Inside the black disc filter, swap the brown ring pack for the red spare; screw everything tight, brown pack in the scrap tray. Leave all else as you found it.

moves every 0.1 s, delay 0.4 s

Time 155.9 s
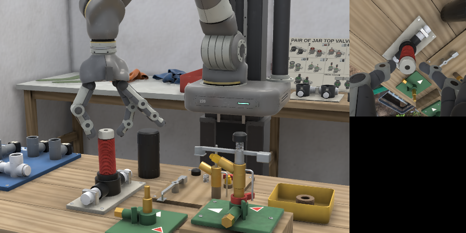C512 R459571560500600500595500532047t500463676i530625657m500534678r470624657e511452628

R500500500500502500500t500505500
R500500500500504500500t500501500m500495500
R500500500500514500500t500505498m500493498r500499500
R500500500500525500500t500514495i500496503m500479492r500496503
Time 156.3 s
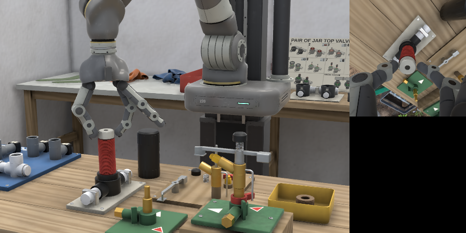C512 R459571560500600500596500529037t500469676i530625657m500529678r470624657e511452628

R500500500500538500500t500523491i500493506m500467485r500493506
R500500500500548500500t500525490i500492507m500464483r500492506
R500499500500552500500i500492506r500492506
R500499500500553500500i500492506r500492506
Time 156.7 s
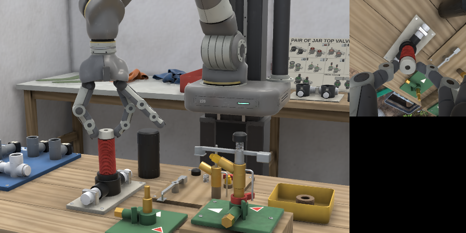C512 R459571560500600500598500519032t500471676i530625657m500526678r470624658e511452628

R500499500500553500500i500492506m500465484r500492505
R500499500500552500500i500492505r500492505e513502491
R500499500500552500500i500492505r500492505
R501499500500552500500i500496502r500492505
